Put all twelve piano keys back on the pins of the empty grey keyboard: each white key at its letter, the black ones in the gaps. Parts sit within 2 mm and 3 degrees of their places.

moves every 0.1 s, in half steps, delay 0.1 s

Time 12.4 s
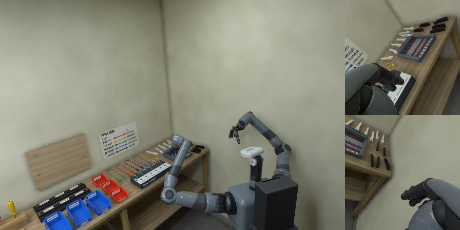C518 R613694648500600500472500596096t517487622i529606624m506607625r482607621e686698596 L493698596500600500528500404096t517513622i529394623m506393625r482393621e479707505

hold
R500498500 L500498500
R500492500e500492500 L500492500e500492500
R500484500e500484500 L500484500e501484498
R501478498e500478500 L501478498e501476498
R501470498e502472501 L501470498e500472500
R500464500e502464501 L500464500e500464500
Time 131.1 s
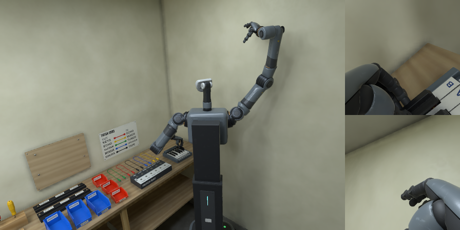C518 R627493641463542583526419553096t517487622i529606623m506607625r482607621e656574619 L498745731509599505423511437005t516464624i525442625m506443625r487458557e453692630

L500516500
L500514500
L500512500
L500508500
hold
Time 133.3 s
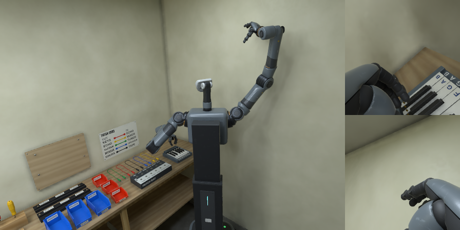C518 R627493641463542583526419553096t517487622i529606623m506607625r482607621e656574619 L479730716510599506423511437025t517474624i525433625m506433625r487460566e449680611

L467500474
L484502486
hold
hold
hold
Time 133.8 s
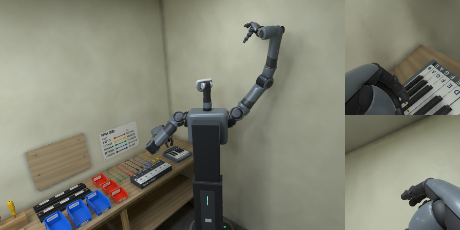C518 R627493641463542583526419553096t517487622i529606623m506607625r482607621e656574619 L473730711510599506423511437025t517474624i525433625m506433625r487460567e449678607

hold
hold
hold
hold
hold
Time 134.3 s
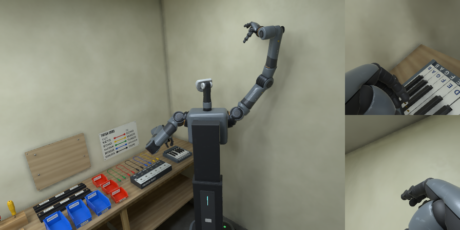C518 R627493641463542583526419553096t517487622i529606623m506607625r482607621e656574619 L473730711510599505423511437025t517474624i525433625m506433625r487460567e449678607

hold
hold
hold
hold
hold
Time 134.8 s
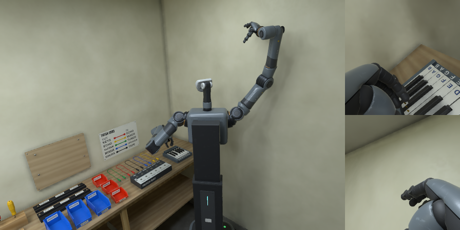C518 R627493641463542583526419553096t517487622i529606623m506607625r482607621e656574619 L473730711510599505423511437025t517474624i525433625m506433625r487460567e449678607

done
